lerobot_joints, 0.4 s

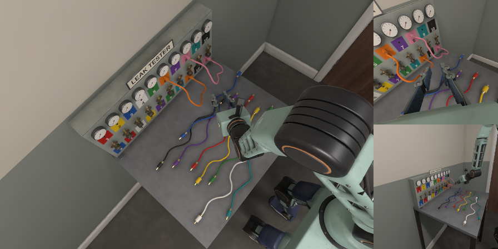R joints -14 38 -11 136 39 -51 2, 548 -116 158, 71 -48 -51, -56 -83 0, 29. Torso joints 405. Base. Camera 319 224 938, 30 -21 -93, -75 -65 -10
{"j1.pos": -13.8, "j2.pos": 38.2, "j3.pos": -10.8, "j4.pos": 136.2, "j5.pos": 38.8, "j6.pos": -50.7, "j7.pos": 1.9, "grip.pos": 21, "t1.pos": 405.3, "forward.pos": 0.0, "left.pos": 0.0, "turn_left.pos": 0.0}

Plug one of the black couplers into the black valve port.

{"j1.pos": -19.8, "j2.pos": 50.4, "j3.pos": -9.4, "j4.pos": 117.2, "j5.pos": 81.7, "j6.pos": -48.8, "j7.pos": -13.2, "grip.pos": 21, "t1.pos": 405.3, "forward.pos": -0.1, "left.pos": 0.0, "turn_left.pos": 0.0}
